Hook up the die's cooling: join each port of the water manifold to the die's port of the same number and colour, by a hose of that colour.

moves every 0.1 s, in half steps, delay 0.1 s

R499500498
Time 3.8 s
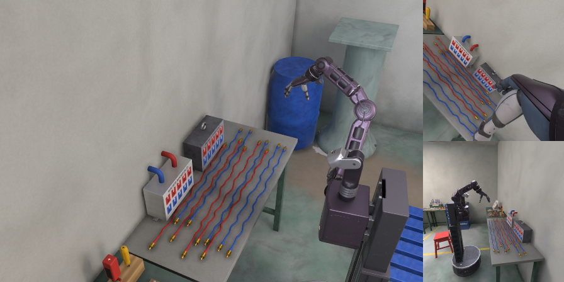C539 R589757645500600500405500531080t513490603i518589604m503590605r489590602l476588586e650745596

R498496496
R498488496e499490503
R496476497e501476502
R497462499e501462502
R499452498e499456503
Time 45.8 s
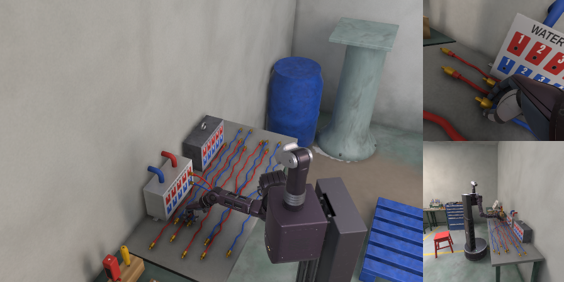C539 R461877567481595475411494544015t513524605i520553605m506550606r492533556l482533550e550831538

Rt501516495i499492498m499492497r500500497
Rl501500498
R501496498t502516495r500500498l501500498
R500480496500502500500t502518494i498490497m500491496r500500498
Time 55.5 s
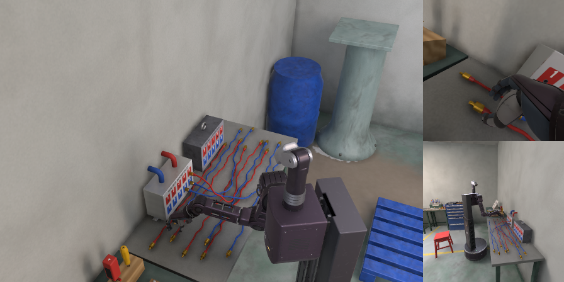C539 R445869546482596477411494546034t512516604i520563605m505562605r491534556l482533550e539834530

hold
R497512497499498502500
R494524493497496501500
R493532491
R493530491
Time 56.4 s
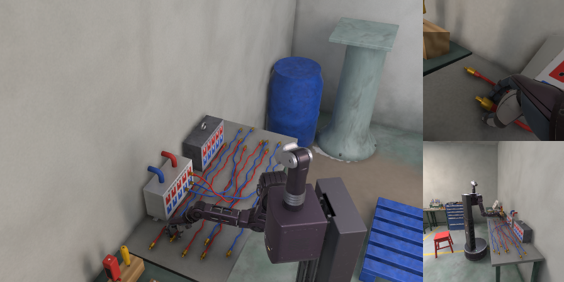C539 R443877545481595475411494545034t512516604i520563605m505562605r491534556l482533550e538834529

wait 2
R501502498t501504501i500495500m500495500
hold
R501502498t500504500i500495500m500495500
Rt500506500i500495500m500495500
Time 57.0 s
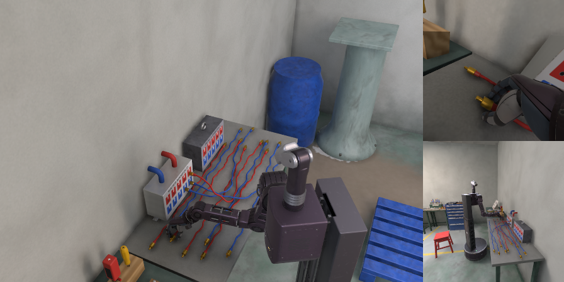C539 R443877544481595475411494545027t512518605i520558605m505557605r491534556l482533550e538834529

Rt500506500i500495500m500495500
Rt500506500i500495500m500495500
Rt500507499i500495500m500495500
Rt500508499i500494500m500495500
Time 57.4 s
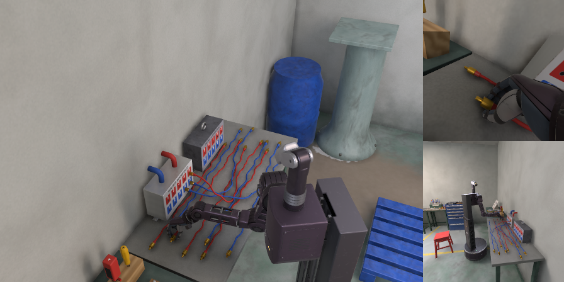C539 R443877544481595475411494545018t513521605i520553606m505552605r491534556l482533550e538834529

Rt500503500i500498500m500495500
Rt500505499i499497499m500498499
Rt501514496i498493497m499496497r500500498l500500498
Rt502521492i498490496m499492495
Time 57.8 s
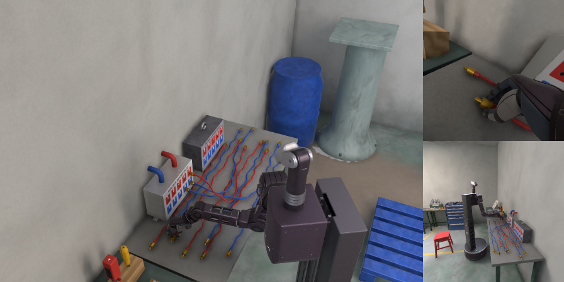C539 R443877545480595475411493545014t513523605i520551606m506550605r491534556l482533550e538834529

Rt502523492i498489496m499491496r500500497l501500498
Rt502518494i499490497m500493497l501500498
Rt501515495i499491497m500494498r500500498
R504490495501502498500t502519493i498489496m500493497r500500498l500500498
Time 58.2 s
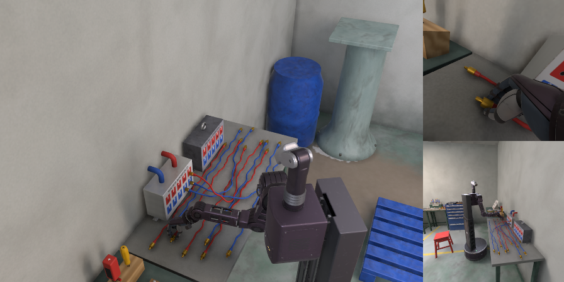C539 R443877545481595475411494545012t513525605i520551606m505549605r492534552l483533547e538834529

R511470489501504498500t502521492m500492496r500500498l500500498
R514456487502514501500t502518494i498490497m500492497r500500498
R514456488502526501500t501514495i499491497m500494497r500500498l500501498
R510460491504536500500t501515495m499493497r500500498e504510460
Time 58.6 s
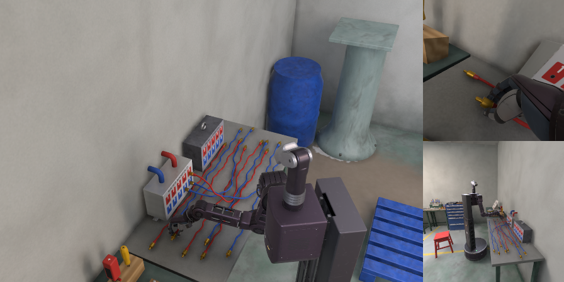C539 R445872543479595477414494550012t513525604i520551606m506550605r492534550l482533545e539835527

R506464496504540500500t502517494i498490496m499492496r500501498e499506471
R506468502504542500500t503520493i498489496m499491496l500501499e495504472
R508470512503542499500t503521493r500501499
R510470517503542499500r500501499
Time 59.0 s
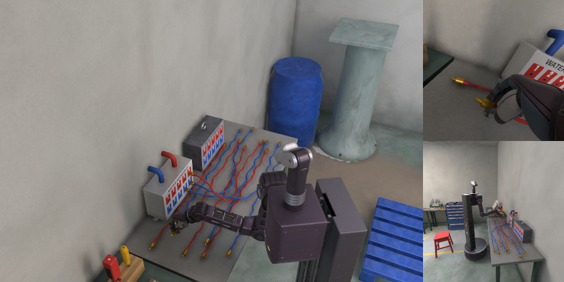C539 R447865544475596485430492571012t512525604i520550605m505550605r492535548l482534544e540837519

R512472523504540500500m499490495l500501499
R514476530504540500500
R516478539504540500500
R519480547504542500500
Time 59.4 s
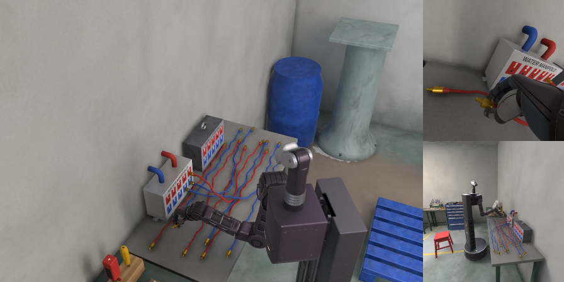C539 R449860549472596495452491587012t512525604i520550606m505550605r492535548l482535543e536837512

R523480553505542498500
R527482559503542497500t504517494i498490496m500492496r500501499
R529482564503540499500t503515495i498491497m500493497
R531486570504540500500t503514496i498492497
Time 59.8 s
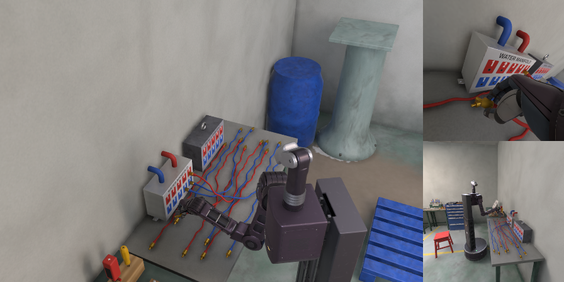C539 R454856561473596505478489597012t513525604i520551605m505550605r492536547l482535542e531837509

R536486574504540500500m500494497e480496522
R537488576505540498500e473494517
R538486579504540500500e457490504
R536488578504542500500e443482491
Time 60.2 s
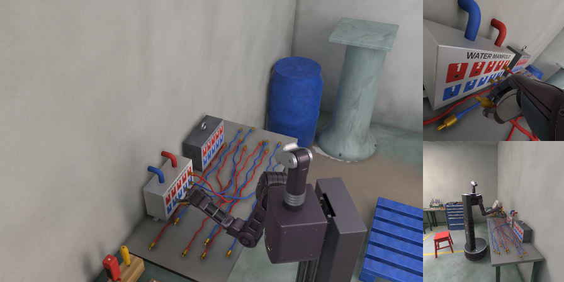C539 R461854576476596514505487599013t514525605i520551605m505549605r492536547l482535542e527836512

R538490575504542500500t500517494i499490496e437478491
R534494573505542498500t500519493i498489496m500493497e432474495
R532496568503540497500t500521493i498488496e429470503
R524496567503536497500e438468519
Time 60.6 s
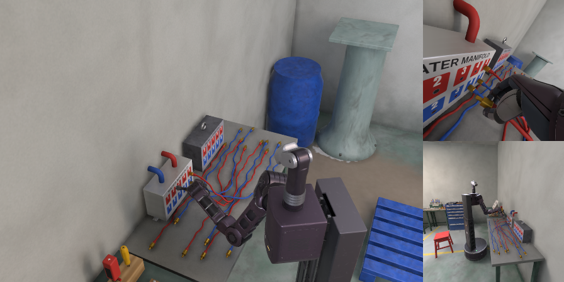C539 R468852591481596522533485593012t514525604i520551605m505549605r492536547l482535542e515832510

R515496567503532499500
R496496561504522500500
R474496546
R466498525
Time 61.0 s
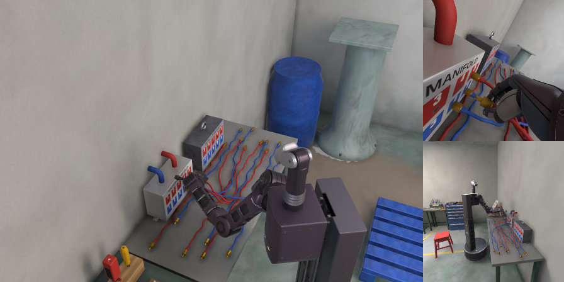C539 R469852604486595527550483585012t514525605i520551606m505549605r492536547l482535542e505826516

R479498509500500500500
hold
hold
hold
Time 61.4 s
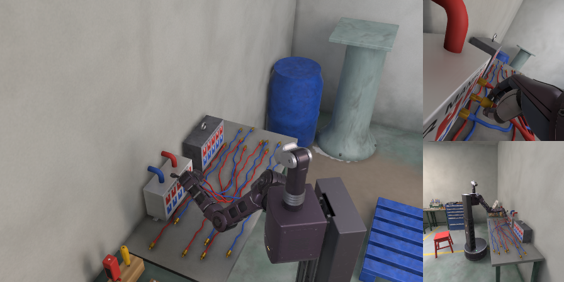C539 R465852606487595527550483585012t514525605i520551606m505549605r492536547l482535542e502823521

Rt499520492
R497498497
R488494497
R480494500
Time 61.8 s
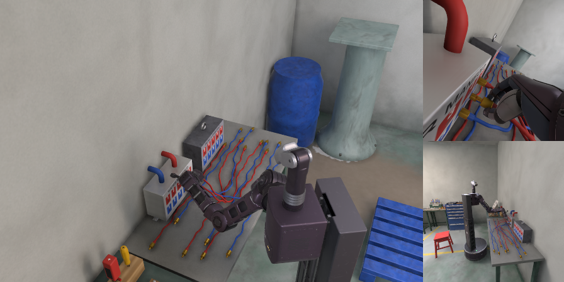C539 R465852606487595527550483585012t513525604i520551606m505549605r492536547l482535542e502823520

R483494504
R488498503
R492498503501498503500
R494500504502492505500
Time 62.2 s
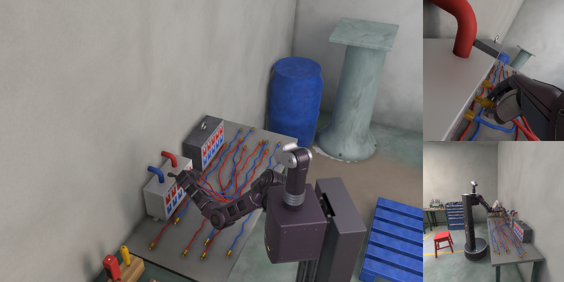C539 R462851607487595527550483585012t513525604i520551606m505549605r492536547l482535542e500821522

R498504506506484511500
R498506506509478515500
R497504503508484512500
hold
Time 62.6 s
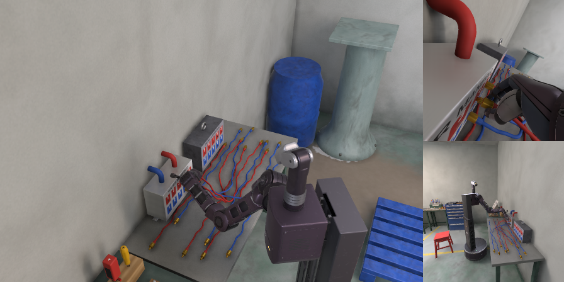C539 R461852609477593529542483589012t511526604i520551606m505550605r492536547l482535542e503824521

Rt503519493m500491495
hold
hold
R499500497
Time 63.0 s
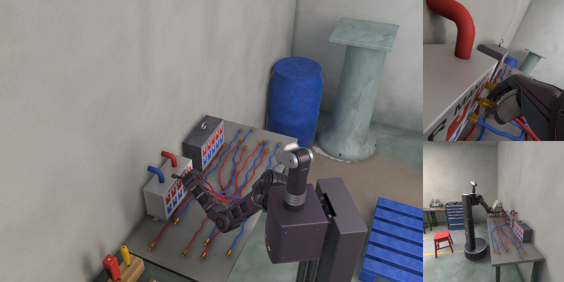C539 R461852609476592530542482589012t511526604i520551606m506550605r492536547l482535542e504825521

R509498495
R514498493
R517498492t502519494m499492497
R512498492t501514496i498491497m499495499
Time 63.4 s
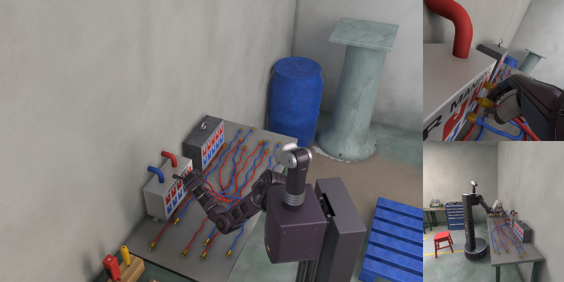C539 R463852608475592530541482589012t513525604i520551606m506549604r492536547l482535542e505826520

R509498495
Rt501515495m499495498
Rt501518494i498490496m499494497
Rt501520494i498488496
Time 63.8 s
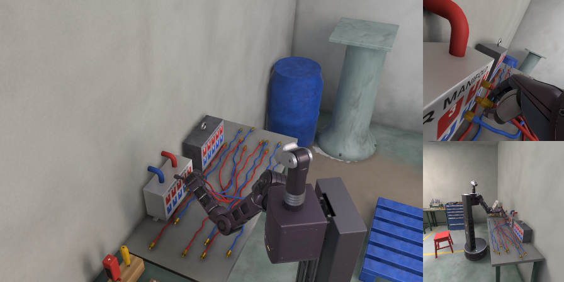C539 R464852607475592530541482589012t514525604i520551606m505549605r492536547l482535542e506826519

R500498500t501521493i498488495m500493497
R495500502t500521493
R490500504i499487495
R487500505
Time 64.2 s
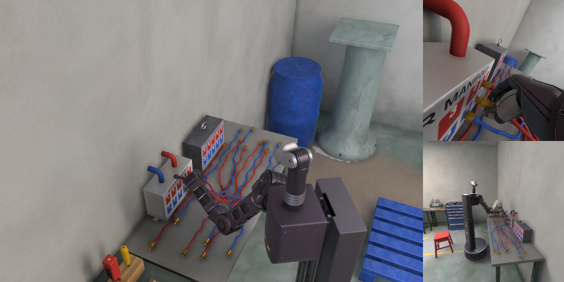C539 R463852608476592530542482589012t513525604i519551605m505548605r492536547l482535542e506826519

R488498503
R488498502501502503500
R491498501502504505500
hold
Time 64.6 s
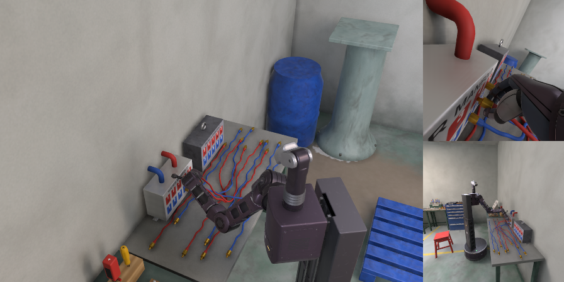C539 R461852609475592530543482589012t513525604i521551605m505549605r492536547l482535542e504825521

hold
hold
R488500497500502500500t503526489i497486494m499490495l500500501
R481500499500506500500t506540477i495478489m499483490r500500501
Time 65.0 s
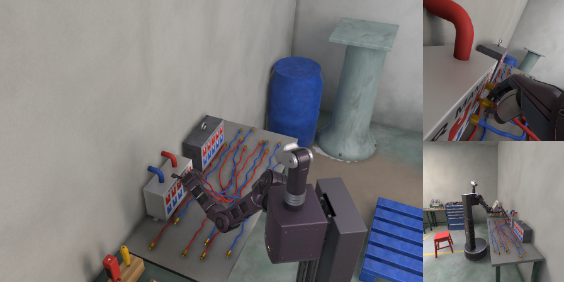C539 R461852609474592531544483588012t512525604i521550605m505549605r492536547l482535542e504824521

R475500498t508547467i494473485m499478486
R472500499m499478485
R473502497t509546467i494472484r499500500
R468502498m499477485
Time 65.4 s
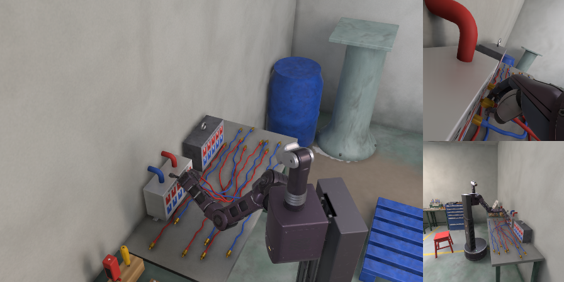C539 R459852609476592532547482586010t511527604i520551605m504549605r492536548l481535543e502823522

R462502497t510545466i495473485r500500499l500500499
R458504497
hold
R467502497
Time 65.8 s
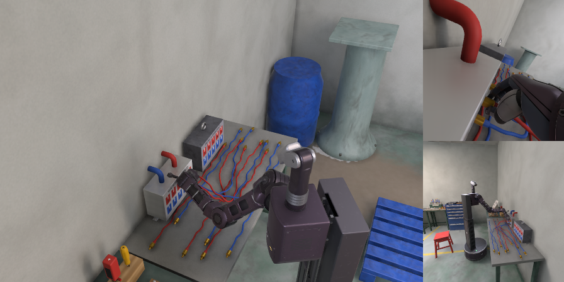C539 R458852609477592532548482586010t511529603i519553606m504551605r492536547l481535543e500821523

hold
hold
R486500498t505526488i498484494m500486493
R501498498t500499500i500499500m500499500
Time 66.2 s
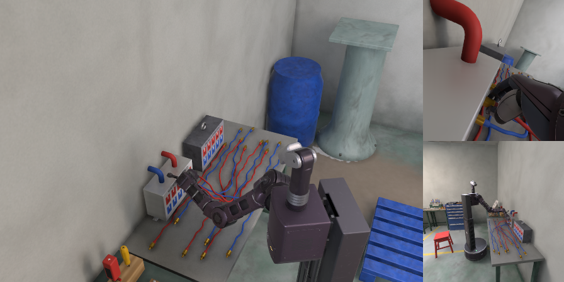C539 R458852609477592532548482586010t511529603i519553606m504551605r492536547l481535542e500821523

R504498500t500498500i500502500m500502500
R502496494t500496500i500503500m500503500
R509482480500498500500t501493500i500506499m501506499r500500501l500500501
R519468465500496500500t501493501m501505499r500497503l501498504
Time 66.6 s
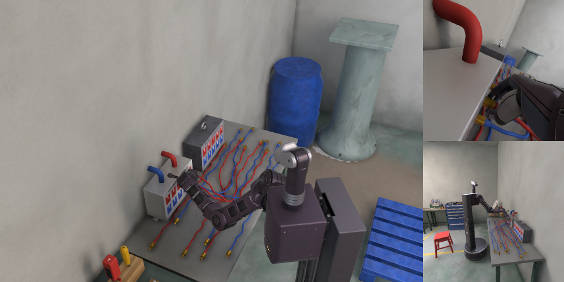C539 R457852609475592531546483587018t511526603i519557606m503556606r492536547l481535542e501822522

R526468454498484499500t501496501m501504499r500498505l500499503
R526478450499470497500i500499500m501501500r500499503l501499504
R526490450497462497500m501499500r500500502l500500503
R527494446497458497500t501500500r500501503
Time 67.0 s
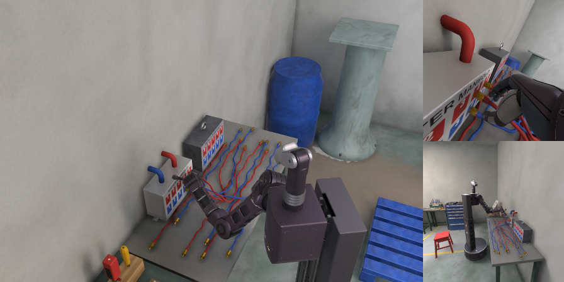C539 R462847600473592527534483592027t512520604i519560605m505560605r492534551l482534547e505827515

R527498442497458497500
R527502436499458497500r500500503l500500501
R529506432499460497500l501499502e590532488
R530510430497460497500e610532507
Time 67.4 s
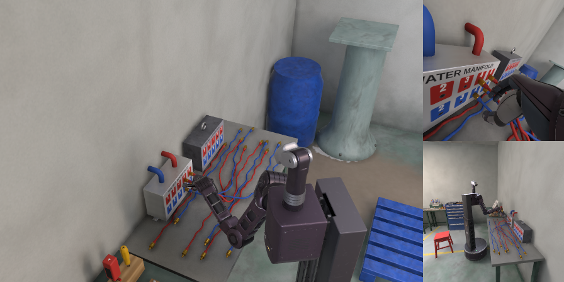C539 R467847589468593518507484598026t512520604i519559605m505559605r492534555l482534549e517833508

R532516429497460497500e617526515
R530518428497460497500e615516516
R528520427497460497500e609506514
R527522427497460497500e601500512
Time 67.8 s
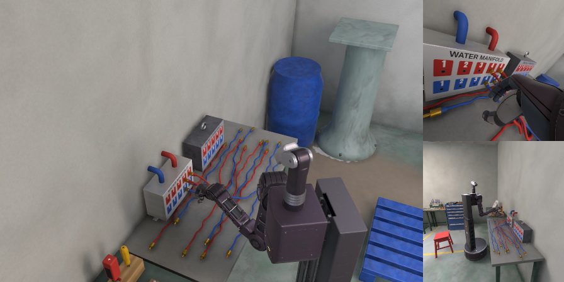C539 R473850575467594508480485597026t513520604i519559605m505559605r492534555l482533550e539838509

R526524428496460498500e602492521
R524526432494460498500e604484537
R523528436495460496500e603472554
R523530436497458497500e598464567
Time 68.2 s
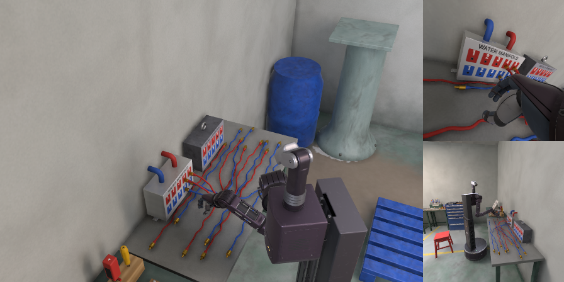C539 R478854561469595497454488588026t513520604i519559605m505559605r492534555l482533550e559837512

R521532439497458497500e587458576
R518532442497458497500e571454580
R513532449497460497500e550456571
R510532456497460497500e533462560
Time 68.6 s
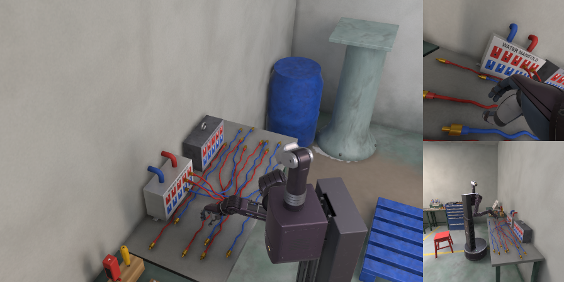C539 R482860549473596487431490572026t513520604i519559605m505559605r492534555l482533550e576830525

R507532464495460496500e520468556
R504530469497460497500e510470559
R503528477496468498500
R500524485498478499500
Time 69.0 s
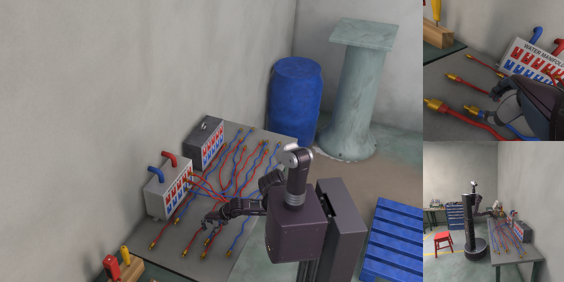C539 R484866542480596479415493551026t513520604i519559605m505559605r492534555l482533550e580823536

R499514493
R497506497500496500500
hold
hold
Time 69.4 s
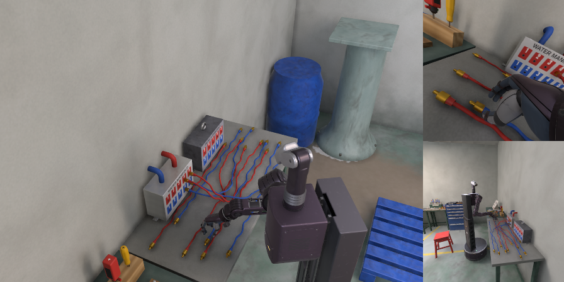C539 R484869541482596477411494545026t513520604i519559605m505559605r492534555l482533550e580821540

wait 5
R493510495498498499500
R490518493497496501500
R488524493
R490526492
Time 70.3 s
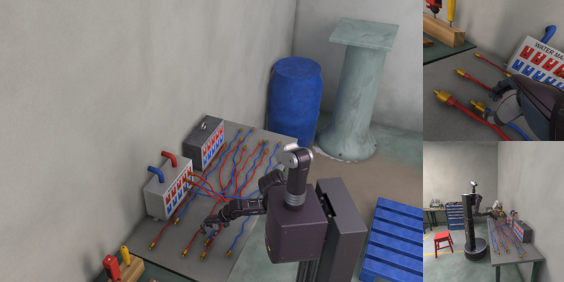C539 R483871540482595476411494544026t513520604i519559605m505559605r492534555l482533550e579821541

R493522491
R496516494
R493508497
R490504502
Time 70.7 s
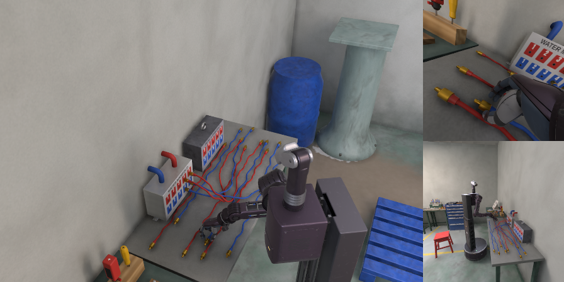C539 R482875539481595475410494544026t513520604i519559605m505559605r492534555l482533550e577823540

R488500503
R488500503
hold
hold
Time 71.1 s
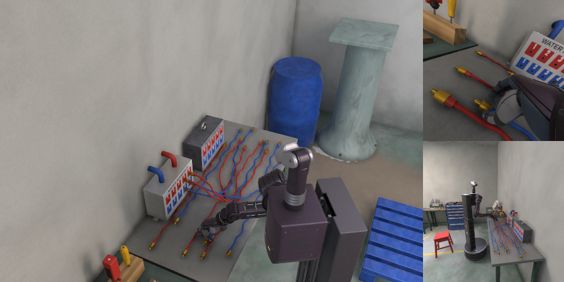C539 R480875540481595475410494544026t513520604i519559605m505559605r492534555l482533550e576823540

R501502498
R503504497
R503508497
R502510496
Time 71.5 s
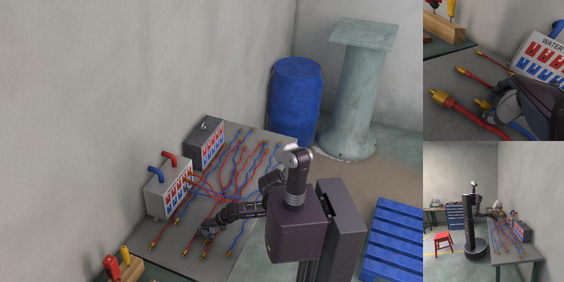C539 R480876540481595475410494544026t513520604i519559605m505559605r492534555l482533550e575824540

R499508497
hold
hold
R501502498t500504501i500495500m500496501
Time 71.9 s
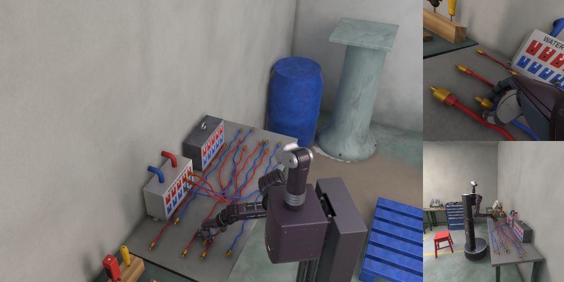C539 R480877540481595475410494544026t513520604i519559605m505559605r492534555l482533550e575824540

R503502497
R504502495t500505500i500495500m500495500
Rt500506500i500495500m500494500
Rt500506500i500495500m500494500
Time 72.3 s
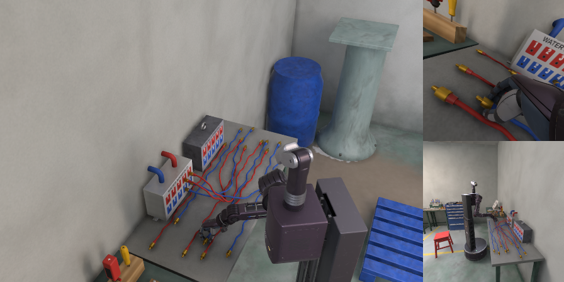C539 R481877540481595476410493544017t513524605i520553606m506555606r492534555l482533550e576824539

Rt500501500i500499500m500494500
Rt500500499m500493499
R502504496498500499500m499492499
Rt500508498i500496499m499496498
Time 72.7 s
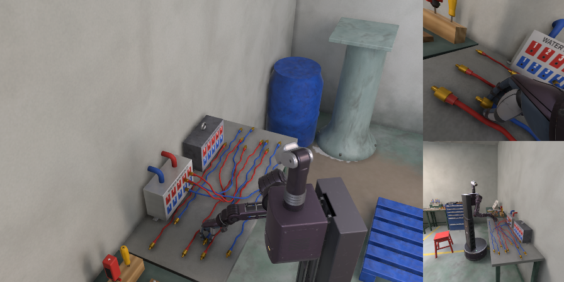C539 R481877540481595476410493544016t513523605i520553606m506551606r492534555l482533550e576824539

Rt501517496i499492498m499494497r500500499l500500498
Rt502523492i499489496m499491495r500500497
Rt503523492i498488496m499489495
Rr500500498l501500498
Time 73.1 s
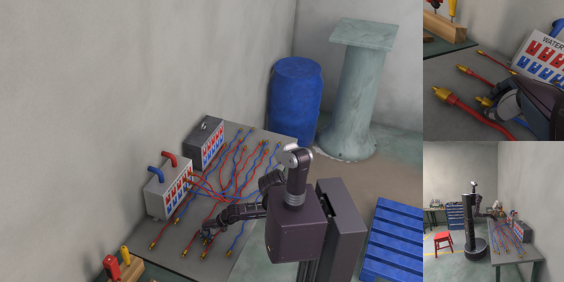C539 R481877539481595475410493544012t512527604i520552606m505551606r492534553l482533548e576824540

R501500498r500500498
R496482498501504498500i498487495r500500498l501500498
R490464498498510499500
R480456500496520498500t502516495i499490497m500493497r500500498l500500498
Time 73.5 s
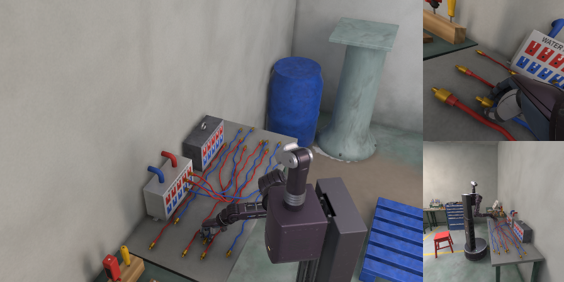C539 R481875540481595475411494545012t512527605i520552606m505550606r492534551l483533546e576824539

R476462505494532498500r500500498
R474470511493538497500r500500498l500500498
R471476516493540497500t503518494i498489496m500491496l500501499
R471482522493540497500t503521493r499501499l500501499
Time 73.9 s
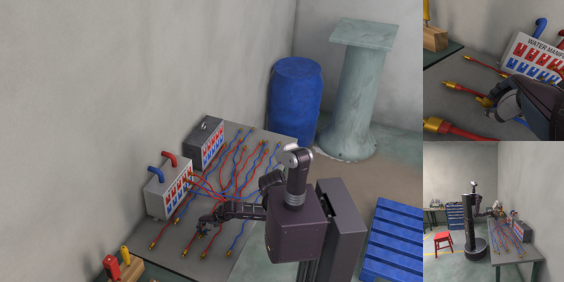C539 R476868541477594475422498563012t512526605i521552606m505550606r492534549l482533544e573828532

R469484528494540498500t504523491i497488495m500490495e453522478
R471488533494540498500r500501499l500501499e454514496
R473492538494540498500r500501499e452512499
R475496544493540497500r500501499
